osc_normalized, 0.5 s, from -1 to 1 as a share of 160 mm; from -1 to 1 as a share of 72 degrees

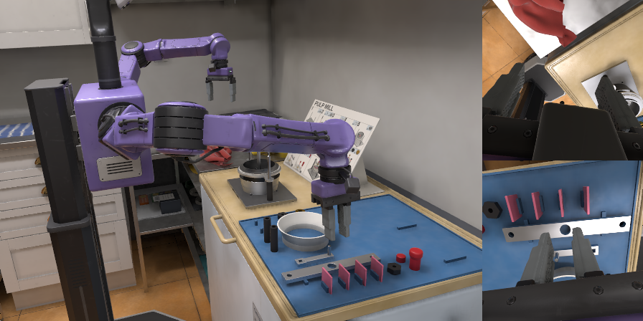R 490 -500 121, 1 -12 -99, -100 -6 0, 26. L 470 380 292, 0 0 -100, 71 -71 0, 94. Base. Camera 64 -1195 567, 27 91 -32, 95 -30 -5

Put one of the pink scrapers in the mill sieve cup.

[-0.004, -0.128, -0.196, 0.014, 0.001, -0.033, 0.44, 0.000, 0.000, 0.000, 0.000, 0.000, 0.000, -1.00, 0.000, 0.000, 0.000]
